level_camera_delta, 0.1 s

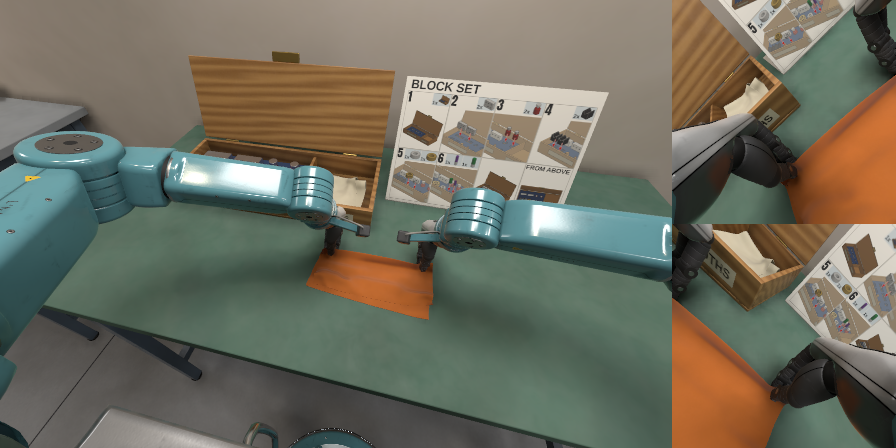R 186 472 315, -4 98 -17, 21 18 96, 0, tips 15 40 125, 21 51 126, 6 51 126. L -8 473 357, -4 98 -18, -21 -18 -96, 0, tips 14 -38 125, 22 -49 125, 2 -48 124. Base. Head 12 48. Camera 492, 0 74 67, 100 0 0

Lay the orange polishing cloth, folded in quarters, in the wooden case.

R501500500t505537481i498478488m499486492 L500500500t506464481i497522488m503508495
